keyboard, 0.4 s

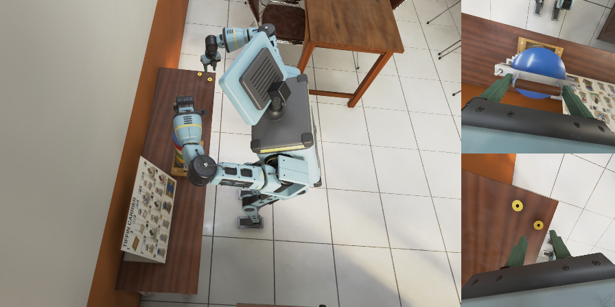R 20 1485 1369, 0 100 0, 89 0 46, 46. L -82 1290 803, 1 100 0, -4 0 -100, 100. Base. Camera 1586, 9 88 47, 100 -10 0

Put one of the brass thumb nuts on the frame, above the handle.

R> a1 f45 s1 L> d6 r39 s28
